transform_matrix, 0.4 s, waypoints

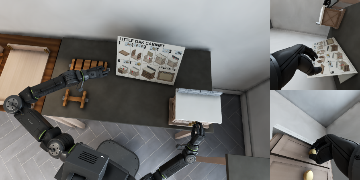R 531 -343 1049, 91 41 0, 13 -28 95, 12, tips 14 27 104, 21 51 105, 5 50 104, -8 34 52, -17 33 47. L 519 269 1121, 71 0 -71, -36 86 -35, 28, tips 13 -19 104, 20 -59 105, 5 -60 106, -8 -34 55, -18 -33 50. Base. Camera 212 -110 2087, 29 16 -94, 50 -87 1
right matrix: -0.390 0.127 0.912 0.531 0.867 -0.282 0.410 -0.343 0.309 0.951 0.000 1.049; gripper: 0.012; thumb: 0.014 0.027 0.104; index: 0.021 0.051 0.105; middle: 0.005 0.050 0.104; ring: -0.008 0.034 0.052; little: -0.017 0.033 0.047
left matrix: -0.611 -0.360 0.706 0.519 -0.504 0.864 0.004 0.269 -0.611 -0.353 -0.709 1.121; gripper: 0.028; thumb: 0.013 -0.019 0.104; index: 0.020 -0.059 0.105; middle: 0.005 -0.060 0.106; ring: -0.008 -0.034 0.055; little: -0.018 -0.033 0.050
base: 0.000 0.000 0.000

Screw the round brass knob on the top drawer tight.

right matrix: -0.375 0.166 0.912 0.535 0.836 -0.364 0.410 -0.341 0.400 0.917 -0.002 1.048; gripper: 0.000; thumb: 0.015 0.045 0.097; index: 0.018 0.039 0.101; middle: 0.005 0.043 0.101; ring: -0.008 0.034 0.049; little: -0.018 0.033 0.044
left matrix: -0.610 -0.360 0.706 0.519 -0.504 0.864 0.004 0.269 -0.611 -0.353 -0.709 1.121; thumb: 0.013 -0.018 0.104; middle: 0.005 -0.061 0.106; ring: -0.008 -0.035 0.055; little: -0.018 -0.033 0.049
